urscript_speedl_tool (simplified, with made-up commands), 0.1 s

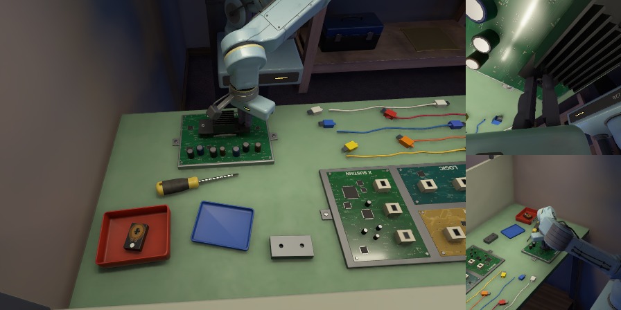R 14 519 514, 0 100 0, -80 0 60, 10. Camera 570, -2 79 61, 100 3 0

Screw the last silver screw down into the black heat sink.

speedl(in_tool([0.010, 0.009, -0.001, -0.01, 0.00, -1.43]), a=5)
rq_move(170)
